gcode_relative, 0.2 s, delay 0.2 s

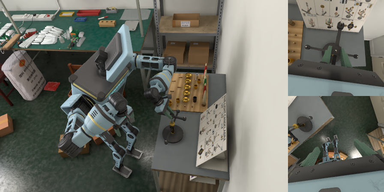R 390 -246 413, 0 0 -100, -10 -99 0, 110. L 515 48 229, 57 7 -82, 13 -99 0, 27. Base. Camera 950 -772 1445, -41 54 -73, 86 49 -12

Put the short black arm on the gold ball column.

T2 G91 G1 X0.1 Y0.1 Z-4.1 A0.0 B0.0 C0.0 S12.6
